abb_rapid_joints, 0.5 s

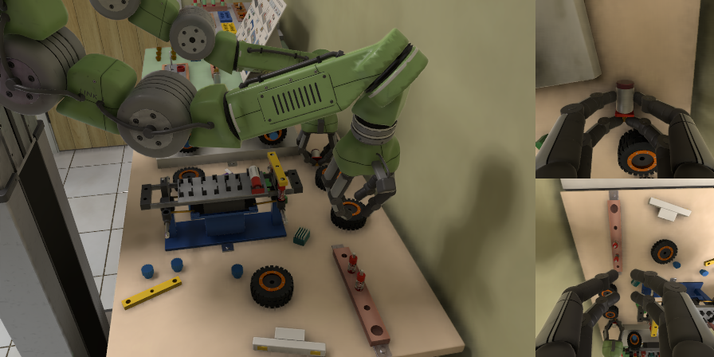R joints 15 -4 60 54 72 -149 -130, 515 -268 212, 0 18 -98, -100 -1 0, 16, tips 19 -16 147, 18 16 147, -18 16 147, -18 -15 147. L joints -4 20 25 34 29 -95 -158, 577 158 19, 0 0 -100, 98 -18 0, 18, tips 18 17 145, 18 -17 145, -18 -9 143, -18 9 143. Torso joints 829. Base. Camera 281 -809 670, 14 80 -58, 99 -17 0
T_ROB_R: MoveAbsJ [14.8,-3.6,60.2,54.5,71.9,-149.3,-130.1], vmax, fine, tool0;
T_ROB_R: g_MoveTo 15.7;
T_ROB_R: Set_thumb [18.5,-15.8,146.7];
T_ROB_R: Set_index [18.4,16.0,146.7];
T_ROB_R: Set_middle [-18.4,16.2,146.9];
T_ROB_R: Set_ring [-18.4,-15.4,146.7];
T_ROB_L: MoveAbsJ [-4.4,20.1,24.8,34.5,28.6,-94.6,-157.5], vmax, fine, tool0;
T_ROB_L: g_MoveTo 18.0;
T_ROB_L: Set_thumb [18.5,16.7,145.3];
T_ROB_L: Set_index [18.4,-17.3,145.5];
T_ROB_L: Set_middle [-18.4,-9.1,142.7];
T_ROB_L: Set_ring [-18.4,8.8,142.6];
Set_torso [829.0];
Set_base [0.0,0.0,0.0];

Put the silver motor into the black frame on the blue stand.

T_ROB_R: MoveAbsJ [14.9,-3.8,60.4,54.6,72.0,-149.4,-130.1], vmax, fine, tool0;
T_ROB_R: g_MoveTo 15.9;
T_ROB_R: Set_thumb [18.5,-15.9,146.7];
T_ROB_R: Set_index [18.4,15.5,146.7];
T_ROB_R: Set_middle [-18.4,16.3,146.9];
T_ROB_R: Set_ring [-18.4,-15.4,146.5];
T_ROB_L: MoveAbsJ [-4.7,14.6,32.3,38.3,31.9,-102.2,-153.9], vmax, fine, tool0;
T_ROB_L: g_MoveTo 3.4;
T_ROB_L: Set_thumb [18.4,-7.3,133.0];
T_ROB_L: Set_index [18.4,18.7,124.5];
T_ROB_L: Set_middle [-18.4,16.6,127.9];
T_ROB_L: Set_ring [-18.4,-16.8,126.9];
